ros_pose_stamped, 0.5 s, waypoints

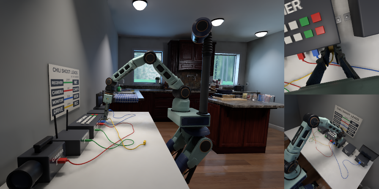R 615 -62 61, 16 4 -99, -6 -100 -5, 16. Base. Camera 474 1039 352, -13 -99 -10, -99 13 2
pose: {position: {x: 0.6150, y: -0.0616, z: 0.0614}, orientation: {x: -0.996, y: 0.031, z: -0.080, w: 0.025}}
gripper: {position: 0.0160}
base: {forward: 0.0000, left: 0.0000, turn_left: 0.000}

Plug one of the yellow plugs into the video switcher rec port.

pose: {position: {x: 0.6150, y: -0.0616, z: 0.0614}, orientation: {x: -0.997, y: 0.031, z: -0.072, w: 0.024}}
gripper: {position: 0.0352}
base: {forward: -0.0001, left: 0.0002, turn_left: 0.000}
